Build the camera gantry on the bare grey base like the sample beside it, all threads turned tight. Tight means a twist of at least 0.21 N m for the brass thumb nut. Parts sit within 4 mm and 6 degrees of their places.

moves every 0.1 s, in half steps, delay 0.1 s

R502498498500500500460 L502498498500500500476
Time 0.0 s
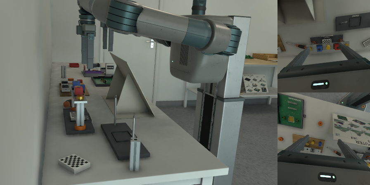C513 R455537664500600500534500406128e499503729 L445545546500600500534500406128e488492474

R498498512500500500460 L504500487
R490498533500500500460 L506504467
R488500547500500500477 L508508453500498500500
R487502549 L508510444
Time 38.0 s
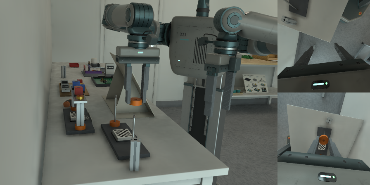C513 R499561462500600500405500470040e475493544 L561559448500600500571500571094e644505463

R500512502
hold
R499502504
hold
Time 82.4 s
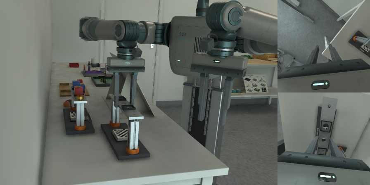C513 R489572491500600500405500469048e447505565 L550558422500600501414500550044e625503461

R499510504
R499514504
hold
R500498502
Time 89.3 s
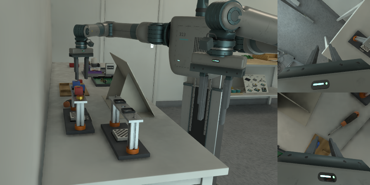C513 R420579640501600499424500435047e454508716 L549558422500600501414500550044e624503461

R442518636502488502500
R442518636502490500500e554496540
R442518636502490500500e549502535
R442518634500490502500e542502528
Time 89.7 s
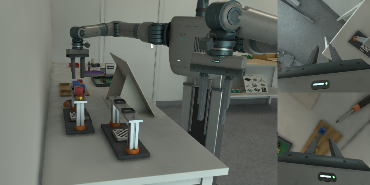C513 R411582661501600500428501431047e464506725 L549558422500600501414500550044e624503461

R442520634502492502500e533506522
R442524634502494502500
R445528630
R452536611502496502500
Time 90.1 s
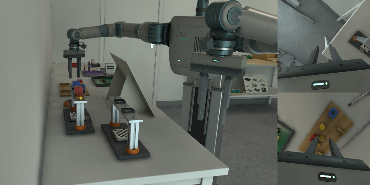C513 R401586682501600500431500428047e470507729 L549558422500600501414500550044e624503461

R464544589
R476546557e492510499
R489546530e490512496
R498532512e493514493
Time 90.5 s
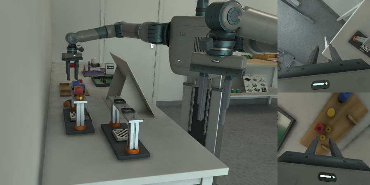C513 R395593695501600500432500427047e471508730 L549558422500600501414500550044e624503461

Re494508497
R502504500500500500500
R502500500
hold
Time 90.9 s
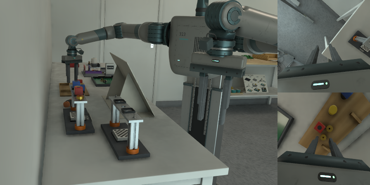C513 R395596696500600500432500427047e471509729 L549558422500600501414500550044e624503461

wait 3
R504496499
R507496497
hold
R504498499
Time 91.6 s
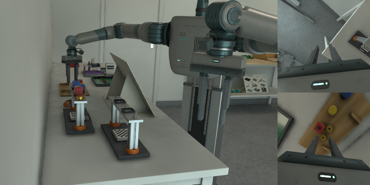C513 R395596696501600500432500427047e471509729 L549558422500600501414500550044e624503461

hold
hold
R506514501
R510528504500502502500
R510536504
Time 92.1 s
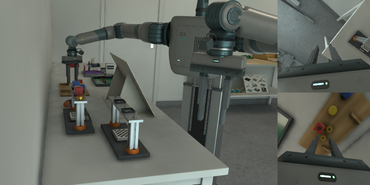C513 R395598696501600500432500427047e471509729 L549558422500600501414500550044e624503461

R506532503
R504520501
hold
hold
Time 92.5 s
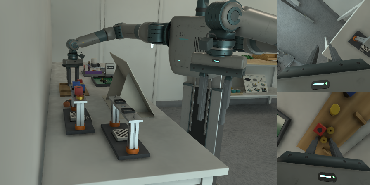C513 R396603696500600500431500427047e471510729 L549558422500600501414500550044e624503461

R502500500500500500460
R502498500500500500460
R502498500500500500468
hold
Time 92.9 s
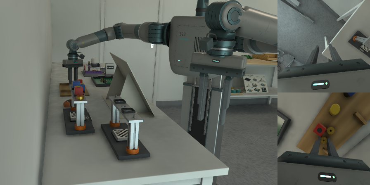C513 R396603696500600500431500427027e470510729 L549558422500600501414500550044e624503461

R502496500
R502484500
R504464499
R507430493e511492508
R512402480e513488508
R522388457
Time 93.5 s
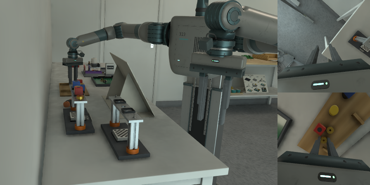C513 R396599696500600500432500427027e471509730 L549558422500600501414500550044e624503461

R532390431500498500500
R545412404e491488494
R552432385500496500500e482494489
R556454374500494500500e469498480
